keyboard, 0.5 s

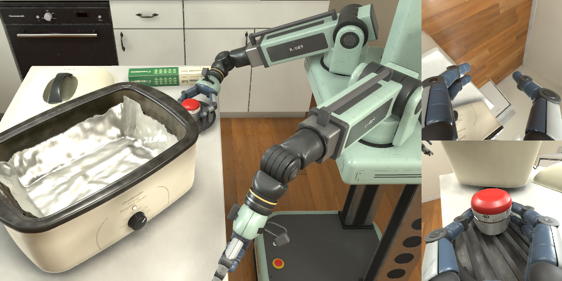R -57 880 1165, -47 27 -84, -88 0 48, 64, tips 0 -41 145, 12 41 147, -12 41 147. L 29 765 484, -43 79 -44, -26 -57 -77, 74, tips 0 46 145, 12 -45 147, -12 -45 147. Camera 921, 0 66 75, 100 -1 0

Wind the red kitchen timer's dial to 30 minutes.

R> d6 r42 w52 i7 e2 l4 z24 thumb 0 -6 0 index 0 5 0 middle 0 5 0 L> x1
